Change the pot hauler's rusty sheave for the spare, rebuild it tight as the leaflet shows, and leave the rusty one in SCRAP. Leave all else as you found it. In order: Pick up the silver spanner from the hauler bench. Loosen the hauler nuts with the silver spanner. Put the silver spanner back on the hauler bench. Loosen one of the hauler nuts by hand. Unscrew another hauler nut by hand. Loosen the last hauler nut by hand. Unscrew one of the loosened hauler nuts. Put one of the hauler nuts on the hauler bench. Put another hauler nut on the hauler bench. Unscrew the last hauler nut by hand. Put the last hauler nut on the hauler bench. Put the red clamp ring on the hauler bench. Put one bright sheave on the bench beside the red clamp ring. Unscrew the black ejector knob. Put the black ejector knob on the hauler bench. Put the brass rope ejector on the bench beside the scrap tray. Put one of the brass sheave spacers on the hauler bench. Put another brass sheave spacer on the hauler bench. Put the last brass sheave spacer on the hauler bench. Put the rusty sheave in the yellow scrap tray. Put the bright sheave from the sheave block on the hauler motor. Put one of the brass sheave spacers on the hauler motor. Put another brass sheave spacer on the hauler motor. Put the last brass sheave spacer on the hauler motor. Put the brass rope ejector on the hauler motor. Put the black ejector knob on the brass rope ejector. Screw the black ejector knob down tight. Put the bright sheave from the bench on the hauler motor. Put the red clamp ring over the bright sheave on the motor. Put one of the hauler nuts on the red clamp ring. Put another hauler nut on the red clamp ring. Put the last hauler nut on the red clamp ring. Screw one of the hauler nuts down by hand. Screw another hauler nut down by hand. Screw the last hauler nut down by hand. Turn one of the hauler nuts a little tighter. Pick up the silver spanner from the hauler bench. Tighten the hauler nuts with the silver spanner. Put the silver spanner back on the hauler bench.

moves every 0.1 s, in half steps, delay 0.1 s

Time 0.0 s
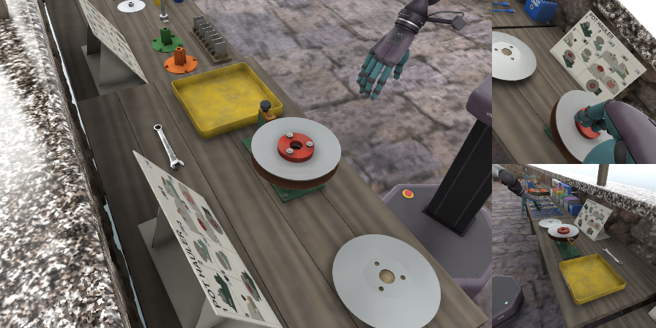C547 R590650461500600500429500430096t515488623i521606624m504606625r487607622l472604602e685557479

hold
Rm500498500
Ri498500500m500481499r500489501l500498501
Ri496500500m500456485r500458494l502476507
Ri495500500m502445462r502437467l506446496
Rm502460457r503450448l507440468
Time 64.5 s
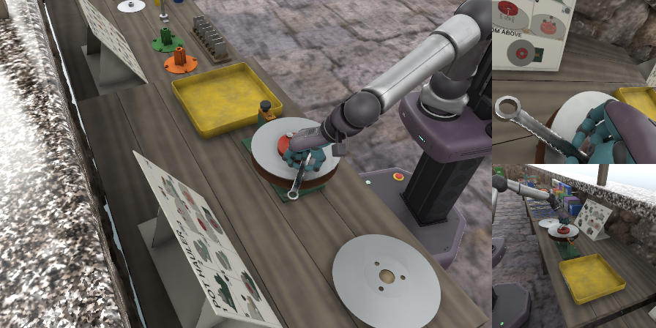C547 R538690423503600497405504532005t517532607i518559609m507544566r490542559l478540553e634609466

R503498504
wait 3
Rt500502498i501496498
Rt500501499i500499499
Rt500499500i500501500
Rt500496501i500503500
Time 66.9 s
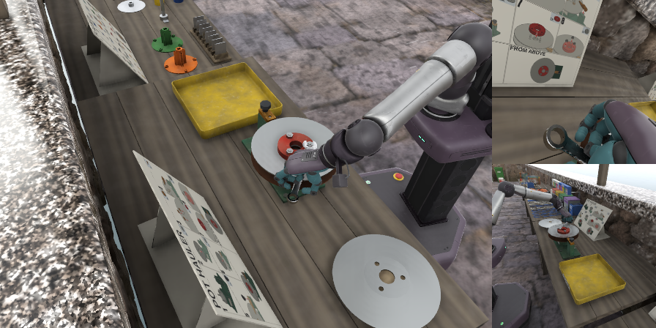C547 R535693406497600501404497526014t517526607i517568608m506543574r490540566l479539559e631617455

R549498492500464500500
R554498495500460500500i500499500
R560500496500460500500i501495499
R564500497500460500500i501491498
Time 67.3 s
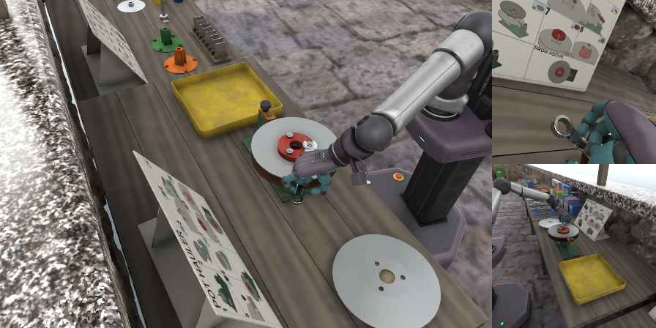C547 R540692405496600500401496510018t517526607i516576610m506543574r490540566l479539559e634613459

R567502499500460500500i502488497
R563500503500460500500i502487496
R562500508500460500500i502487496
R561498512500460500500i502489496
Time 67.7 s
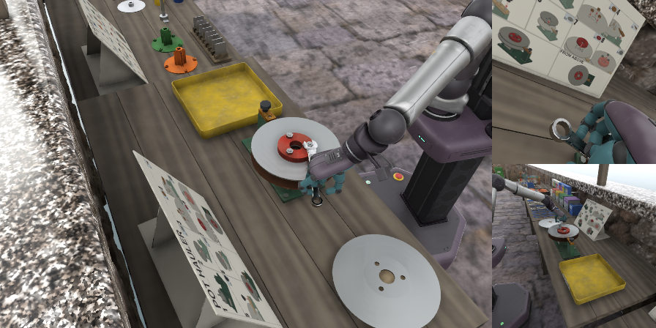C547 R550693405496600500401496486014t517526607i517568608m506543574r490540566l479539559e639606467

R557498514500460500500
R554498517500460500500
R550498520500462500500i499501501
R542498519500466500500i499505502
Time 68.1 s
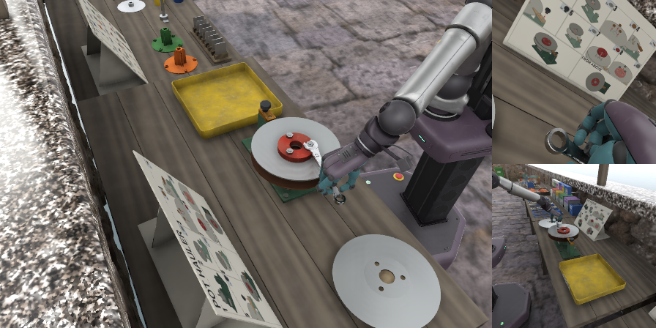C547 R559693407496600499406496466011t517526607i518561605m506543574r490540566l479539559e642601475

R535498516498474500500i499506502
R522498512498484500500i499506502
hold
R505498503500496500500
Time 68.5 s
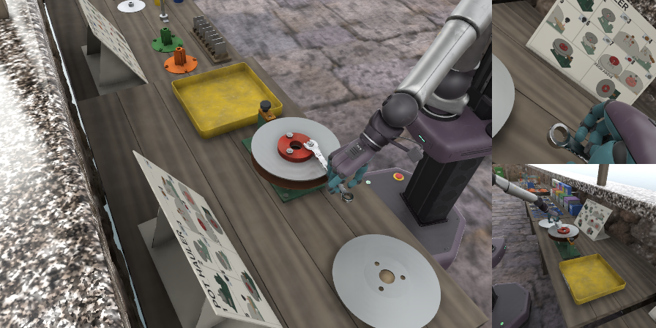C547 R563693408496600498411496456014t517526607i517568608m506543574r490540566l479539559e643599480

Ri500499500
hold
hold
R494488503501506496500
R485480507503510491500
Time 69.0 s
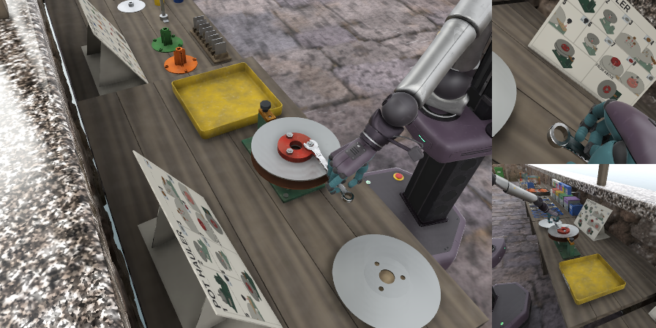C547 R563693408496600498411496455014t517526607i517568608m506543574r490540566l479539559e642599481

R476480524503510491500
R470486548
R467492567
R465498577
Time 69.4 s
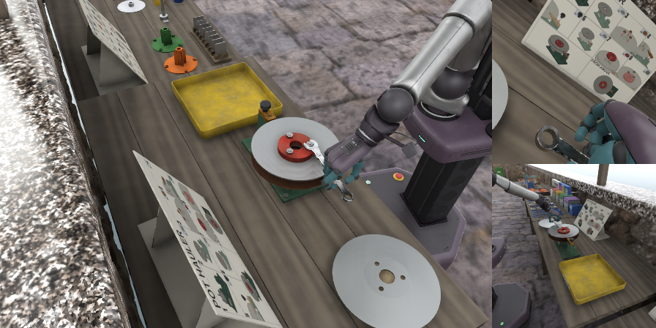C547 R560690412500600500409500459014t517526607i517568608m506543574r490540566l479539559e641599483

R471504568
R477510553
R487510533
hold
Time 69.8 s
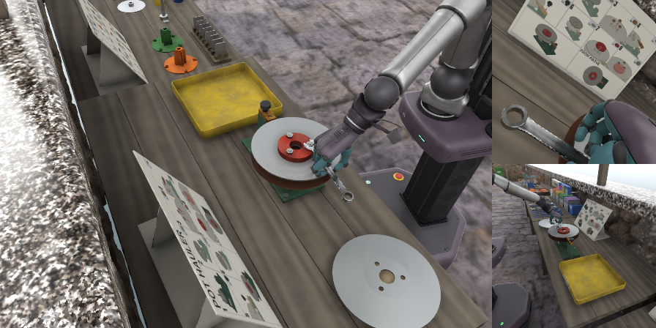C547 R555691422500600500409500459014t517526607i517568608m506543574r490540566l479539559e639598487

hold
hold
hold
Rt500504500i500495500
hold
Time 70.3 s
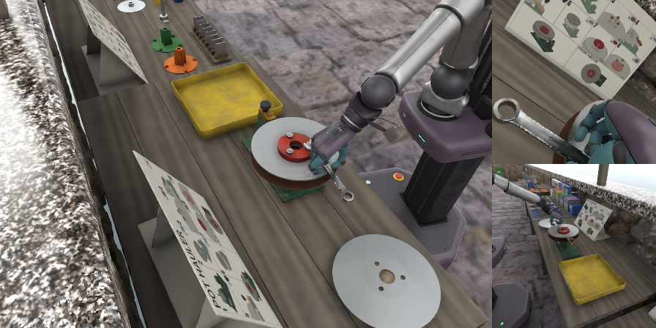C547 R554691423500600500409500459013t517527606i517567608m506543574r490540566l479539559e639598487

Rt500504500i500495500
Rt500498500i501495500
Ri501495500
Ri501495500
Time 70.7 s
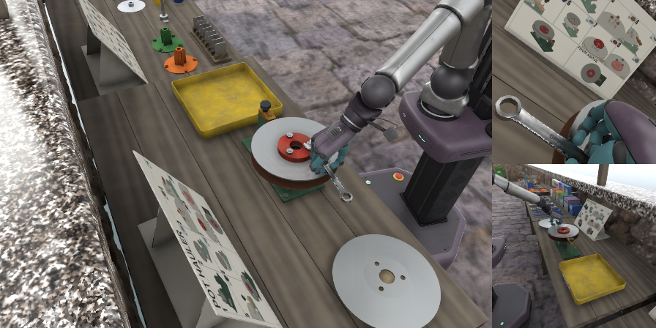C547 R554692423500600500409500459008t517529606i518561608m506543574r490540566l479539559e639598487

Ri500495500
Rt500501500i499500500
Rt500503499i500499499m500500498r500501499l500500499
Rt501506498i501497498m500500497r500500497l501500497
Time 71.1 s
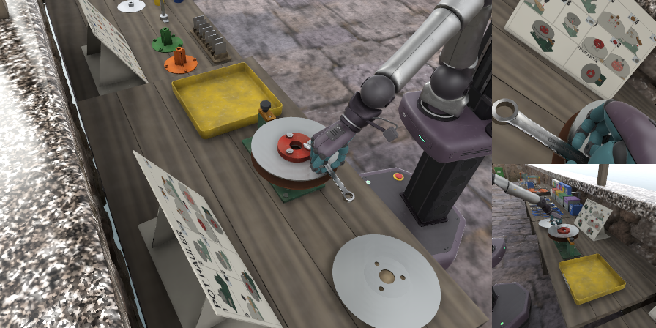C547 R554692423500600500409500459007t517528606i518558607m506543574r490540565l478539559e639598487

Ri501496498m500500497
Ri501495498m500500497r500500497l501501497
Rt500501500m500500497r500500497l500500498
Ri500496499m500500497l500500498
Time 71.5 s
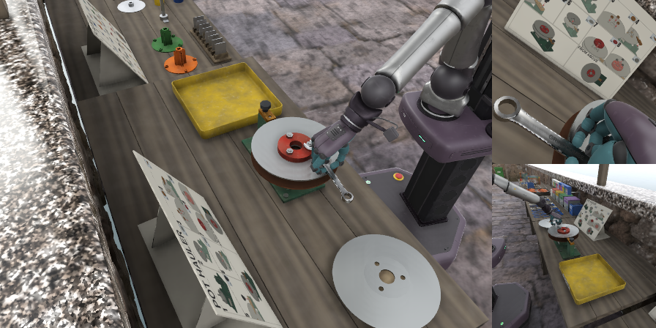C547 R555692423500600500409500459005t518531606i519558607m507543570r490540562l479540556e639598487

Rm500500497r500501498l500501498
hold
Ri501495498m500501498
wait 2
R498498502500502500500
R498496500500506500500
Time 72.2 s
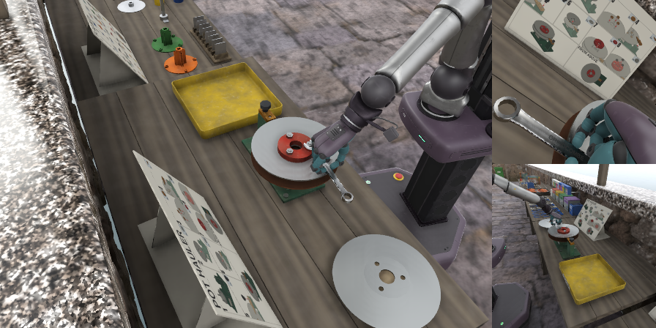C547 R554691423500600500409500459005t518531606i518558608m507544566r491541560l479541554e639598487

R498494498500508500500
R499494496500508500500
R505494491t499502498r499501499
R510494486t499501498i500496498
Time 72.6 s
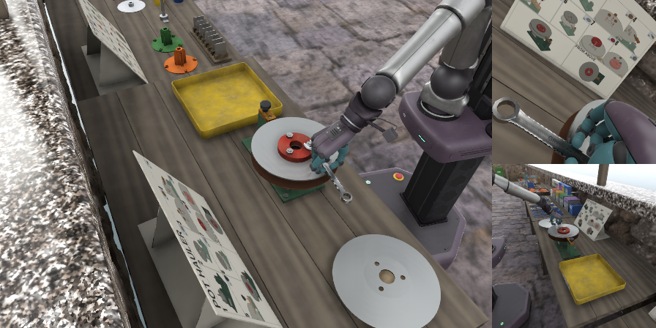C547 R554691423501600500407501462006t518531607i518558608m507544566r490541560l479541554e640598485

R515490481t499500499i500497498
R515482481i501497498m500500501r500500501
R512460486l500500501
R504440487
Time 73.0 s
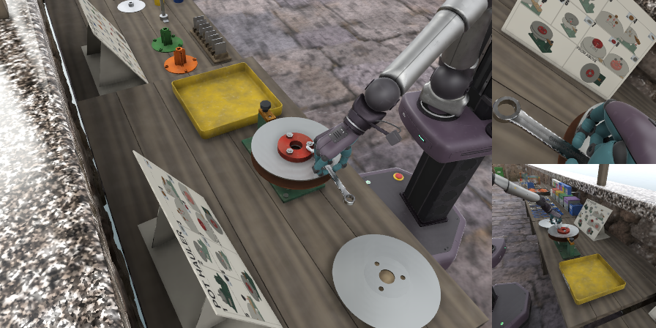C547 R556690420501600500407501463006t517530607i518558608m507544566r490542559l479541554e640598485

R477436473498498500500t500502499i500496498
R446446457498496500500r500500499l501500499
R416466439496492501500t500503498i501496498m500500499
R401482430496492501500t500504498i501494498m500500498r500501498l500500498
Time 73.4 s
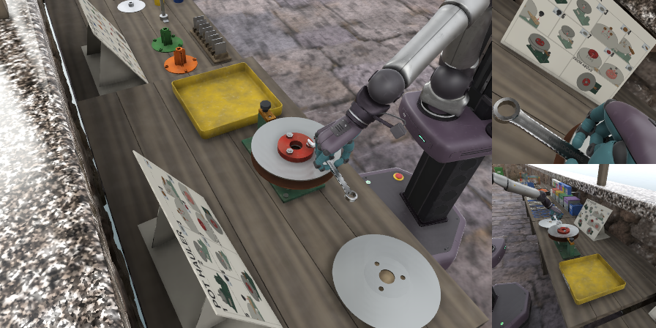C547 R553682416500600499407500462006t517530607i518558608m507544567r490541560l478541554e640599485

R394492427496490503500t500505497i501493497m500500497r500501498
R394496425494490503500r500501498l500501498
R391496423494490503500r500501498
R391500423494490501500m500501499
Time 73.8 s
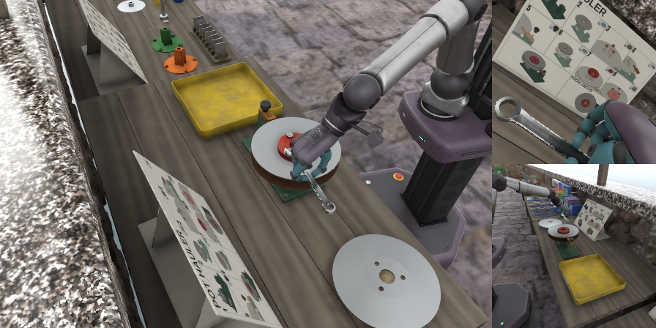C547 R537680405500600498409499458005t517531607i518558608m507544564r490542558l478541552e627606477

R396510427494490501500
R404526435494490503500
R431556453492490503500
R457584473492492503500
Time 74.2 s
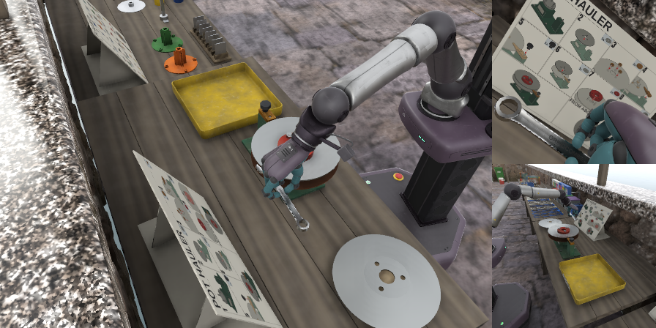C547 R519682392500600495412498452005t517531607i518558608m507545563r490543556l478542551e608624467

R482606489494492503500
R493616497494492503500
R498620500496492501500
R500620502494492501500
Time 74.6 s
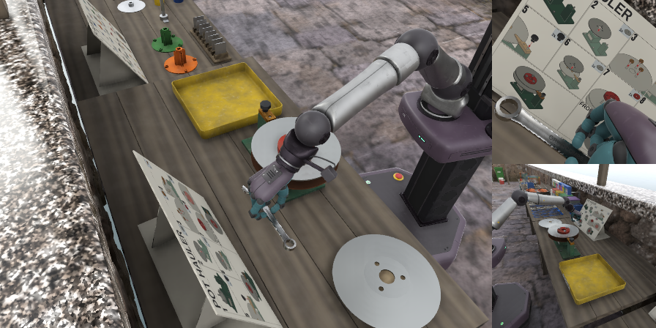C547 R515699389499600493415495448005t517531607i518558608m507545563r490543556l478542551e604630466

R502614502496492501500
R503606504496492503500
R503588504
R501566504
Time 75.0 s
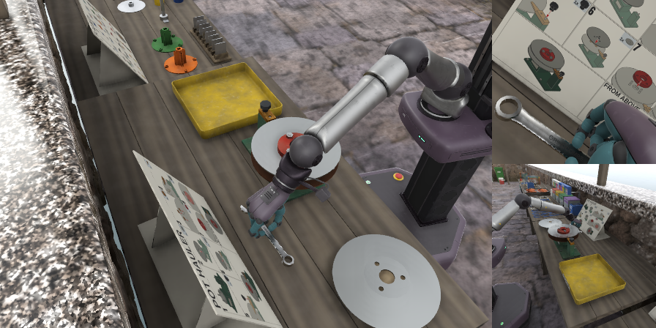C547 R515717389499600491417494445005t517531607i518558608m507545563r490543556l478542551e600635465

R502540502498498500500
hold
hold
Rt499502498i501494497
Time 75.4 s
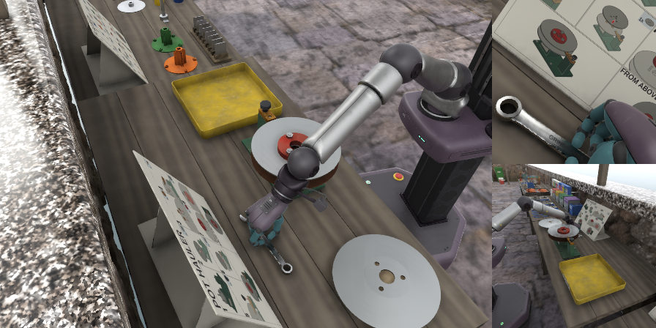C547 R515723389499599490417493444005t517532607i518559609m507545563r490543556l478542551e598637465

Rt499501498m500499502r500499501l500499501
hold
Ri501494497m500500501r500500501l500500501
Rt500501500i500498500m500501499r500501499l500501500
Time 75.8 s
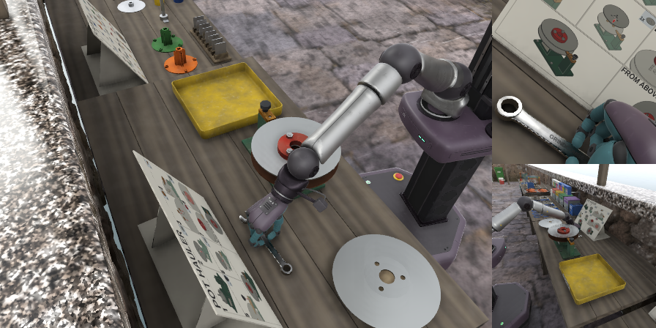C547 R515724389499599490418493444005t517532606i518559609m507545564r490542557l478541552e598637465

Rt500499500i500501500l500501499
Rt500497500i500504500
Rt500495500i500505499
Rt499491501i498511499m500499504r500499502l501498503
Rt500496500i499507499m500498507r500498506l500499503
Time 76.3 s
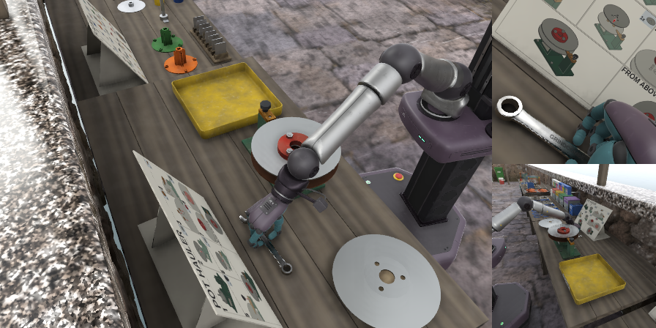C547 R515724389499599490418493444012t517527606i518564609m507545564r490543556l478542551e598637465

Rt500499500m500498508r500499505l500499504
Ri500499500m500500505
Rt500501500i500499500m500500503r500500502
R502496502m500500502l500500502
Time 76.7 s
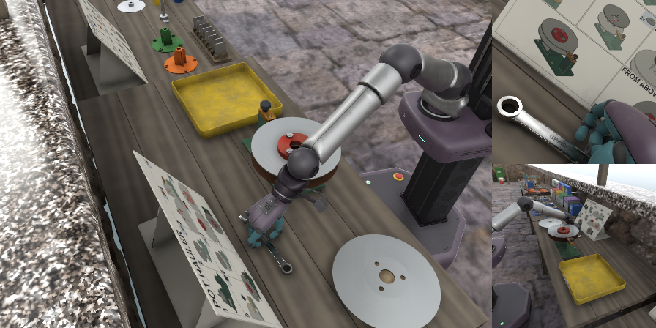C547 R515724389499599490418493444016t517525607i517569608m507544573r490541562l478540556e598637465

R502476502r500500502
R502452502500502500500r500500502
R500414502r500499503l501499503
R500388502502504500500
R500368502504504499500
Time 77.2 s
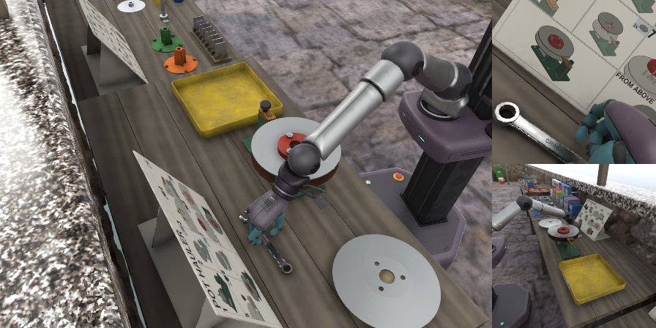C547 R515719389499600490417494444016t517525606i517569608m507543574r490541565l478540558e600635466

R502358502504506499500
R502352502504506499500
R503350506504506499500
R507356519504504499500
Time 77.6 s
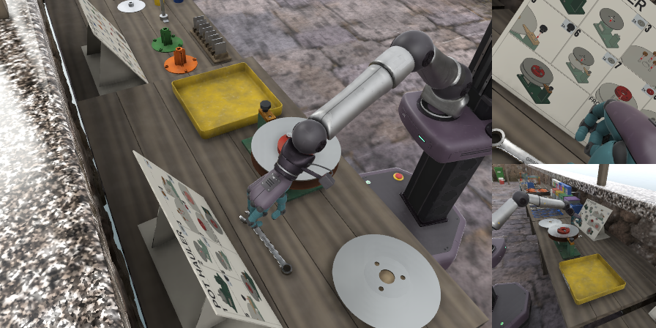C547 R515698389499600492416495446016t517525606i517569608m507543574r490540566l479539560e604629467

R516366536504504499500
R530396570504506499500
R541428598504506499500
R551462621504506499500
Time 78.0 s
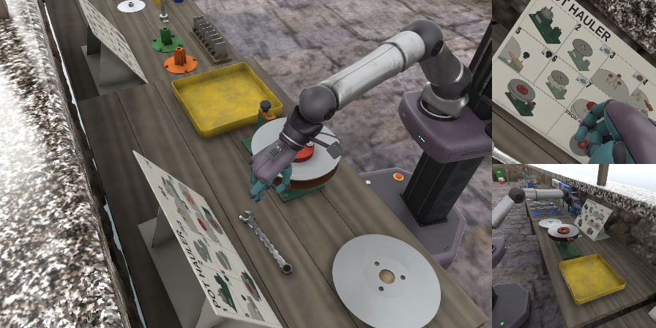C547 R517677393499600494414496448016t517525606i517569608m507543574r490540566l479539560e608622470

R555482633504504499500
R558494636506504499500
R558498638506504499500
R558500638504506499500
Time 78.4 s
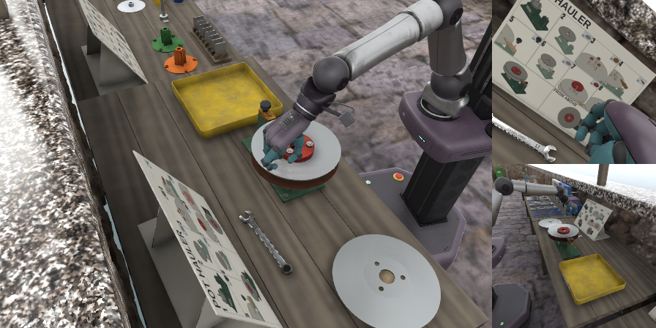C547 R525673412499600496413497451016t517525606i517569608m507543574r490540566l479539560e619608482

R556500636504506499500
R555500631
R549500617504504497500
R540508591
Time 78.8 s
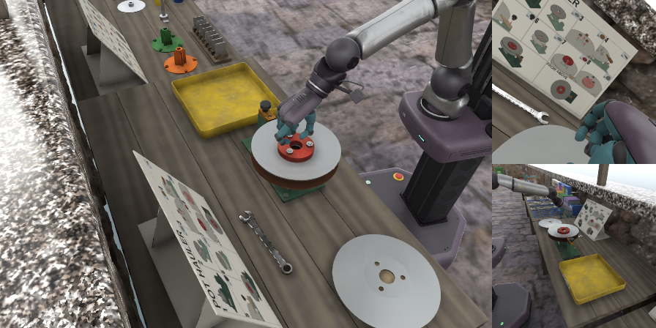C547 R534673435499600498411498454016t517525606i517569608m507543574r490540566l479539560e634598496

R527516562504502497500
R514518536
hold
hold
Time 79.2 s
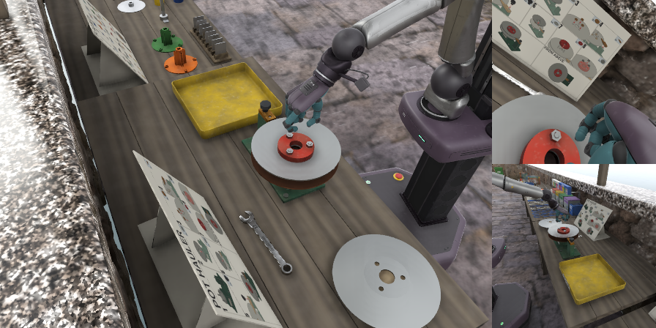C547 R539675445500600499411500454016t517525606i517569608m507543574r490540566l479539560e637596499

hold
hold
R502480502
R498464502500500502500
R486454511497502509500
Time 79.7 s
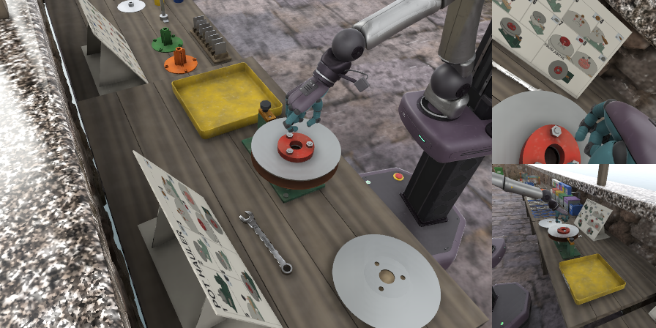C547 R539675446500600500411500455016t517525606i517569608m507543574r490540566l479539560e637596499

R473462519493502515500
R469496522489504520500
R477532518489502520500
R490552510491502518500
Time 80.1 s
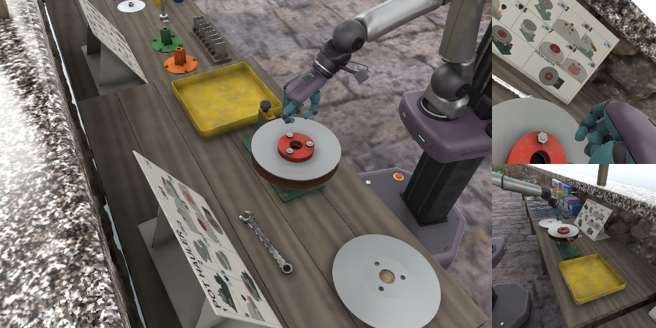C547 R535670447494600498411494456016t517525606i517569608m507543574r490540566l479539560e639596500

R497552507494502513500
R501534504495502509500
hold
hold
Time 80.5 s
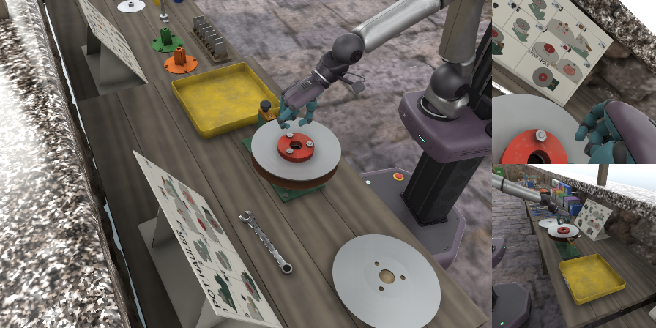C547 R533677448486599494411485457016t517525606i517569608m507543574r490540566l479539560e638596501

hold
hold
hold
Rt513507503i500508503m499500506r500500501
Rt536524500i500531509m498510531r499500517l500499506
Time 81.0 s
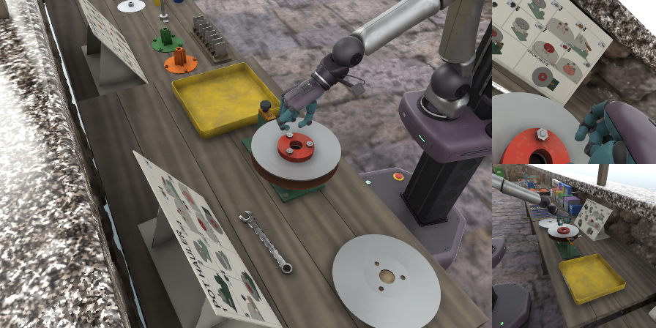C547 R533678448485599493411484457016t517525606i517569608m507543574r490540566l479539560e638596500

Rt546542489i502555502m497553551r495527548l496508530
Rt535555474i506561485m498597528r493579545l486542543
Rt505556467i508537484m500596493r493597514l479576522
Rt490539474i508515490r497574483l485572494
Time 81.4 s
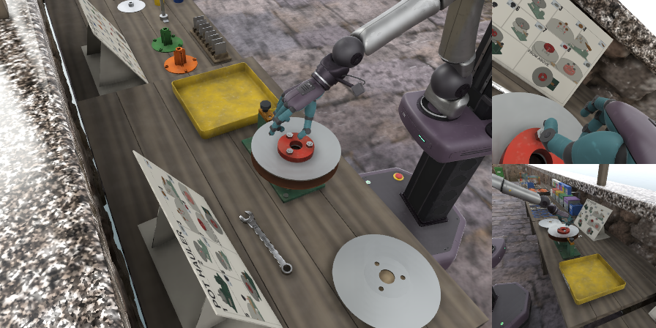C547 R533678448485599493411484457035t570575592i520633606m503618625r484592622l468562602e638596500

Rt489518487i504505496m501512491r500523488l495536486
Rt495503499i498492508m500492506r500503497l500511491
Rt497486510i491463524m499455520r501480511l501496503
Rt490471514i491431527m500413501r504431510l506464514
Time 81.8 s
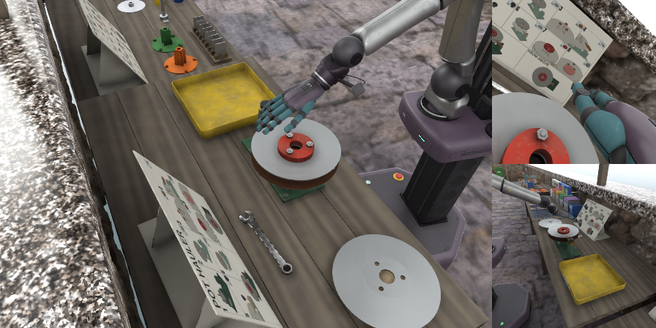C547 R533678448485599493411484457022t558601575i524635606m504642612r483636606l459618590e638596500

Rt478459509i496423513m502411463r507408476l515429498
Rt470457497i499449502m503447453r506431451l516432468
Rm502484467r503474455l504461458
Rt487485495i500496499l504490475
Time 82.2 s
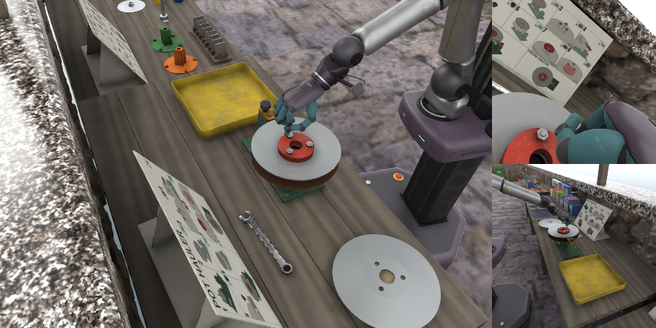C547 R533678448485599493411484457000t537562586i517557627m506546586r489543587l472548588e638596500

Ri500497499m500499495r500500494l504500494
R502502502t496497498i501496499l502500496
R502514502i501496499
R502530502t498498499i501496499r500500499
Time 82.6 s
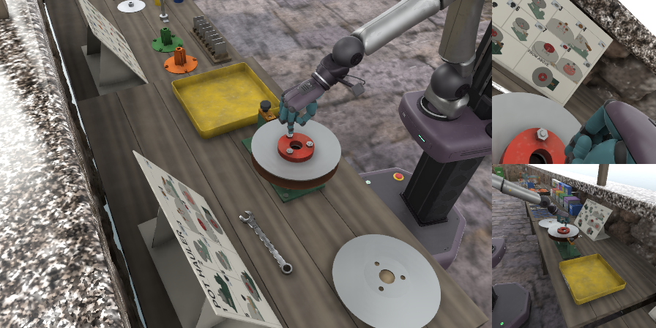C547 R533678448485599493411484457000t523546581i517551625m506544575r490540567l478538563e638596500

R500540502500498498500
R501542504i500499500
R506530511
R511518518
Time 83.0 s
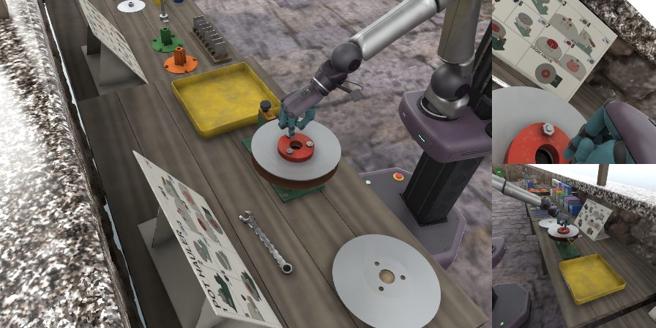C547 R533684448486599493411485457000t521544580i517548625m506544574r490540566l478538560e635597500

R517506526
R515500530
R510498533
R500500536
